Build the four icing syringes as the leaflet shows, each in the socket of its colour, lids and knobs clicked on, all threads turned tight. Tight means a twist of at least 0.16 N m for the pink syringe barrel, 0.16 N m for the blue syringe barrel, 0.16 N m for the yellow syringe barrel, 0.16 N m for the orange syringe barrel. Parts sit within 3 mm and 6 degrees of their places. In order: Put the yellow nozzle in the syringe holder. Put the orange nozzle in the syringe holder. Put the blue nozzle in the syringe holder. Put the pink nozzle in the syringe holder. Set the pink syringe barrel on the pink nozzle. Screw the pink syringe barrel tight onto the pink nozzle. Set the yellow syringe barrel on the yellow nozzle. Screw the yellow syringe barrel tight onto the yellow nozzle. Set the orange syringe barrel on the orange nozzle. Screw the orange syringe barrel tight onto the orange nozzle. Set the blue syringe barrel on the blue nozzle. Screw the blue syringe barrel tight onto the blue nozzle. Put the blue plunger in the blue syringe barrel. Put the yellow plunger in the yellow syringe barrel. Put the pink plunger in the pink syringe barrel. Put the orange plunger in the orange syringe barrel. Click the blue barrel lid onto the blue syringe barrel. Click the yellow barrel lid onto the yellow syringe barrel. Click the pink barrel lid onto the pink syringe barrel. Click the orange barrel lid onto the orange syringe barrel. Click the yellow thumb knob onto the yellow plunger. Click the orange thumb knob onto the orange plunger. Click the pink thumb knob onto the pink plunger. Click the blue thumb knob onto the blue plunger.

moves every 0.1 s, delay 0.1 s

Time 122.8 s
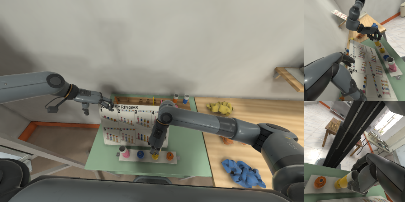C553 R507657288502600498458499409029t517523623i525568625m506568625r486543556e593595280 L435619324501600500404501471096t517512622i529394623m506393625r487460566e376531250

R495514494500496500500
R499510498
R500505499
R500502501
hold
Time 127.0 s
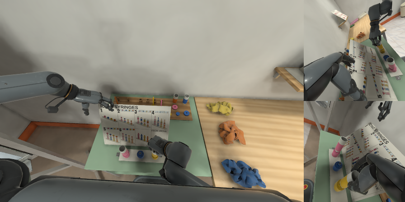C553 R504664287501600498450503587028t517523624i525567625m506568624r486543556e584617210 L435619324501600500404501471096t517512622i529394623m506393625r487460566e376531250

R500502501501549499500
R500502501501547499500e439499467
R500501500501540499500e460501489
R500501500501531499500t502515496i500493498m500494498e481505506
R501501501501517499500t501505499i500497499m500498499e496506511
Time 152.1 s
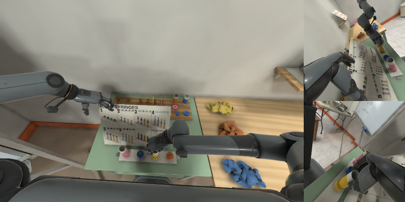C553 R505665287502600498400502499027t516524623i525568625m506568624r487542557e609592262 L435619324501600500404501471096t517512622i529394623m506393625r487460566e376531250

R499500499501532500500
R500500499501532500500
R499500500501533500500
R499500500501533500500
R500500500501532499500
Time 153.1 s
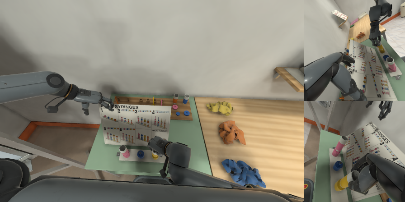C553 R505665287501600498428502569027t516524623i525568625m506568624r486543556e602610232 L435619324501600500404501471096t517512622i529394623m506393625r487460566e376531250

hold
hold
R499500500500506500500
R500500500500511500500
R501500500500508500500
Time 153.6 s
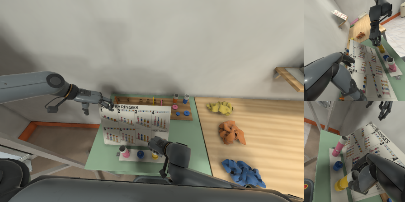C553 R504665287501600498434502575027t515524623i525567625m506568624r486543556e600611229 L435619324501600500404501471096t517512622i529394623m506393625r487460566e376531250

Rt509533488
hold
hold
R500500500
hold
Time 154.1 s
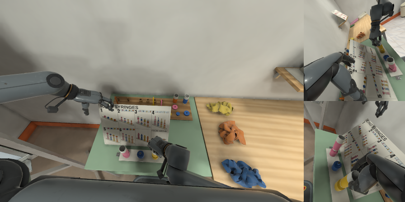C553 R504665287501600498435502576027t515524623i525568625m506568624r486543556e599612228 L435619324501600500404501471096t517512622i529394623m506393625r487460566e376531250

hold
hold
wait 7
R500500500500493500500t510533488
R500500500500485500500t507525492i499487496m500488496
R500500500500489500500t501509498i500496499m500496499
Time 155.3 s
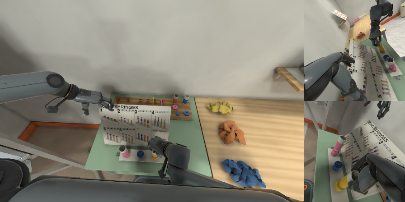C553 R505665287501600498427502568028t518524624i525568625m506567624r486543556e602610233 L435619324501600500404501471096t517512622i529394623m506393625r487460566e376531250

R500500500499496500500t497500500i500501500m500501500
Rt497499500i500501500m500502500
R500500499500501500500t499499500i500501500m500502500
R500500500t500499500i500502500m500503500
R500499501t500495500i501505500m500506500r500499502
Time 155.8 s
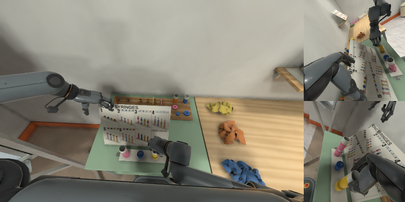C553 R505665287501600498425503566033t516521624i526570625m506571624r486543556e603609234 L435619324501600500404501471096t517512622i529394623m506393625r487460566e376531250

R500494501t501493500i501507500m500508500r500499505
R501488500t501499500i500502500m500502500r500499505
R503481500t501498500i500503500m500502500r500499505
R508478502r500499505e511490506
R521482507500501500500r500499505e519481503
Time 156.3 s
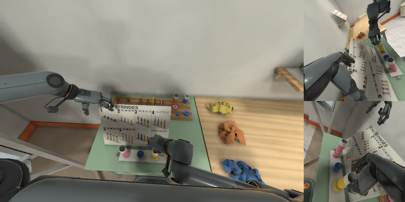C553 R507657288501600498425502566045t517516624i526577625m506577624r487541564e605607235 L435619324501600500404501471096t517512622i529394623m506393625r487460566e376531250

R535490512500502500500e526472497
R547496516500503500500e531462494
R554498521500504500500
R556500525500505500500
R555501529500505500500
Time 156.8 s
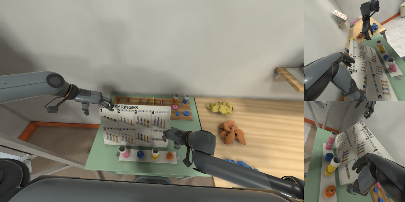C553 R531655297501600498429502571046t517516624i526577625m506578624r487540567e620586233 L435619324501600500404501471096t517512622i529394623m506393625r487460566e375531250

R552502534500505500500
R549503539500505499500
R544504543500505499500
R539503548501505500500
R532503553501506500500
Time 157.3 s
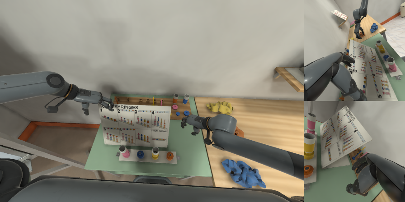C553 R559657322501600498437502578046t517516624i526577625m506578624r487540567e625572240 L435619324501600500404501471096t517512622i529394623m506393625r487460566e376531250

R524503556500506499500
R514503558500506499500
R506503561501506500500
R499504561501506500500
R492504560500505499500
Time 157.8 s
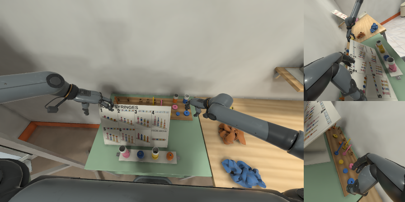C553 R564659352500600497445502584046t517516624i526577625m506578624r487540567e617580259 L435619324501600500404501471096t517512622i529394623m506393625r487460566e376531250

R486504560500505499500
R481505559501505499500
R478507556501504499500
R476508552501503499500
R478510543501503499500
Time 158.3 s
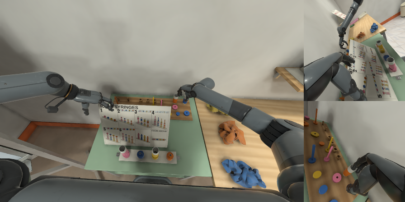C553 R553662386501600497452503588046t517516624i526577625m506578624r487541567e595588283 L435619324501600500404501471096t517512622i529394623m506393625r487460566e376531250

R482510533501503500500
R488511521
R493511511502501499500
R498509504
R500505501
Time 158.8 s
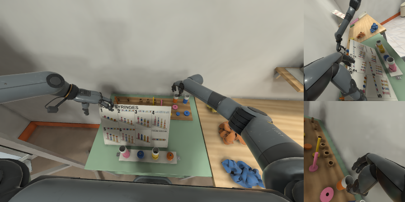C553 R549667394501600498454502589046t517516624i526577625m506578624r487541567e580589292 L435619324501600500404501471096t517512622i529394623m506393625r487460566e376531250

R500503499500500500500
hold
R500500500
hold
hold
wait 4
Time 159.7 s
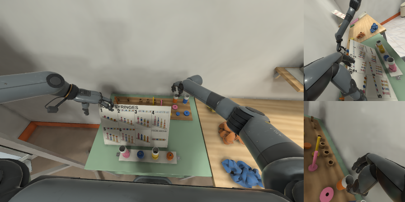C553 R549668394501600498454502589046t517516624i526577625m506578624r487541567e579589293 L435619324501600500404501471096t517512622i529394623m506393625r487460566e376531250

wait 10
R501505500
R501510500
R501514500
R500515500
R500513500
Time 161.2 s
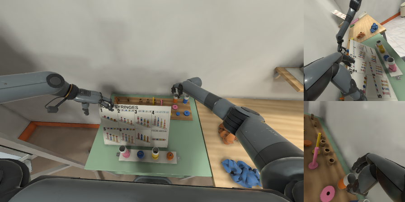C553 R549673394501600498454502589046t517516624i526577625m506578624r487541567e575590293 L435619324501600500404501471096t517513622i529394623m506393625r487460566e376531250

R500510500t500504500i500497500m500497500
R500506500t500506500i499495500m500495500
R500503500i499495500
Rt500505500i499495500m500495500
Rt500504500i499494500m500495500
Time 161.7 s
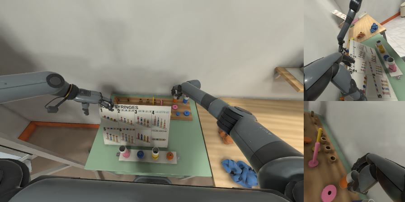C553 R549676394501600498454502589034t517521624i526571625m506572624r487541567e572591294 L435619324501600500404501471096t517512622i529394623m506393625r487460566e376531250

Rt500504500i499494500m500495500
Rt500499500i500499500m500495500
Rt500505499i500497499m500499500
Rt501514497i500494498m500497498r500500498
Rt502520495i499491498m500494497r500500497
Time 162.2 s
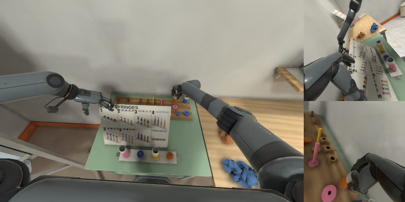C553 R549676394501600498454502589030t516523624i525568625m506569625r487541566e572591294 L435619324501600500404501471096t517512622i529394623m506393625r487460566e376531250

R500499499r500500497
R500494499i499490498m500493498r500500497
R500488500m500492498r500500497
R501480500r500500497e519493498
R501474497
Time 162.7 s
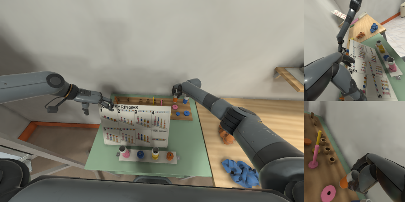C553 R549670394502600498454502589028t517524623i525569625m506568624r487541561e577590293 L435619324501600500404501471096t517513622i529394623m506393625r487460566e376531250

R505476487500499500500t502518495i499489497m500492497r500500497
R509483474500498500500t502520495m500491497
R513488461500496500500r500501498
R514490452500493501500
R513492446499489501500i499489497r500501499
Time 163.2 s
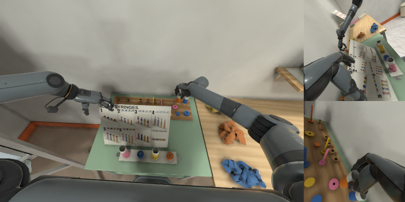C553 R555662375502600499447502585028t516524623i525568625m506568624r487542558e599588280 L435619324501600500404501471096t517513622i529394623m506393625r487460566e376531250

R510494444499487501500
R506496446499484500500e533481470
R503497447499481500500
R500497449499478501500
R497497450499477501500
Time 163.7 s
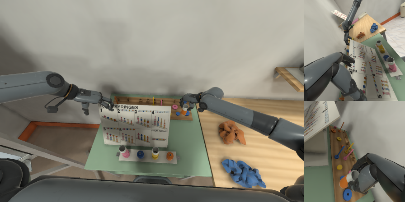C553 R557659346501600499422502562028t516524623i525568625m506568624r487542557e617578263 L435619324501600500404501471096t517513622i529394623m506393625r487460566e376531250

R494497452499475500500
R492497455499473500500
R490498457499472500500
R488498459499471500500
R486497461499470500500
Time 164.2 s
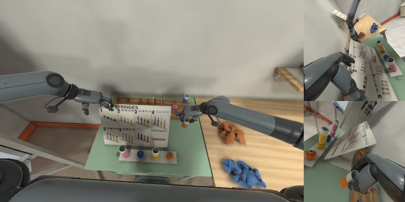C553 R551657322502600499401502516028t516524623i525568625m506568624r487542557e622571257 L435619324501600500404501471096t517513622i529394623m506393625r487460566e376531250

R484497463499469501500
R483497465499469501500
R482497467499468500500
R480497468499468500500
R480498469499468500500e491506516
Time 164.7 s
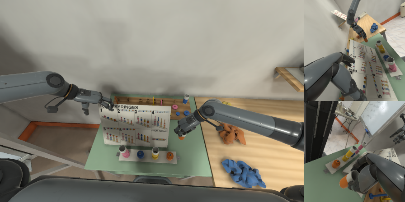C553 R542656304501600499409501458028t516524623i525568625m506568624r487542557e620573260 L435619324501600500404501471096t517513622i529394623m506393625r487460566e376531250

R479498470499467500500
R478499471499467500500
R478501473500469500500
R479502476500471500500
R483504480500475500500
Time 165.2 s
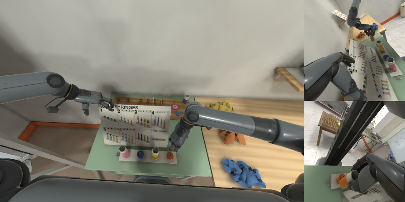C553 R531656289502600499448500415028t516524623i525568625m506568624r487542557e612579270 L435620324501600500404501471096t517513622i529394623m506393625r487460566e376531250

R486507485499480500500
R492510491499489500500
R497510496500495500500
R499508499
R500505499
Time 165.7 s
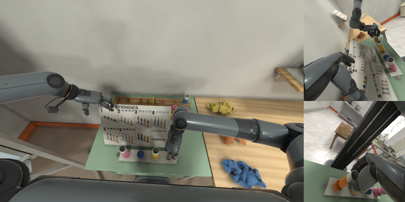C553 R528661286502600499462499408028t516524623i525568625m506568624r487542557e607584274 L435620324501600500404501471096t517513622i529394623m506393625r487460566e376531250

hold
R500500500
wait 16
R500500500
R500501500
R501502500
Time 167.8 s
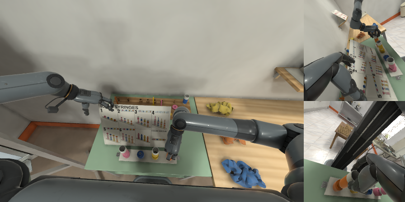C553 R528661286502600499461499408028t516524623i525568625m506568624r487542557e607584274 L435620324501600500404501471096t517513622i529394623m506393625r487460566e376531250

R501504500
R501505500
R500504500
R500503500
R500504499500504500500
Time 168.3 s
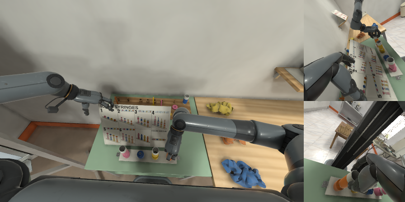C553 R528663286502600499461499408028t516524623i525568625m506568624r487542557e607585274 L435620324501600500404501471096t517513622i529394623m506393625r487460566e376531250

R500504499500514500500
R501504500500526500500
R501502500500539500500t504520495r500501499
R501502500500548500500e524491464
R500503500501552500500
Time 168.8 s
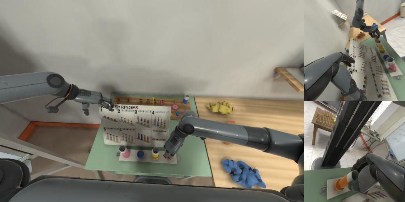C553 R528664286502600498413501451028t517524624i525568625m506568624r486543556e615583262 L435620324501600500404501471096t517513622i529394623m506393625r487460566e376531250

R500503500501552500500
R500502500500550501500
R500502500500549501500
R500503500501550500500
R499503500501550500500e480540425
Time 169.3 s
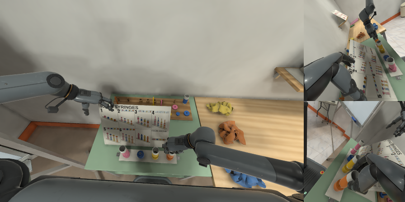C553 R527664286502600498405502533028t517524624i525568625m506568624r486543556e620587235 L435620324501600500404501471096t517513622i529394623m506393625r487460566e376531250

R500502500501550500500
R501503500501552499500
R501503500501553498500
R501502500501553498500
R501503501501552498500e419522453
